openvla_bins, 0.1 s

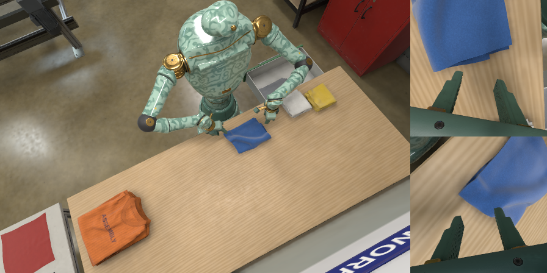R 99 -22 1397, 56 31 77, 83 -18 -53, 45. L 360 -109 1372, 3 38 92, -1 -92 38, 46. Base. Camera 2189, -9 -36 -93

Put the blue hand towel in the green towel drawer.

131 126 128 131 122 140 104 122 125 133 125 132 137 106 128 128 128
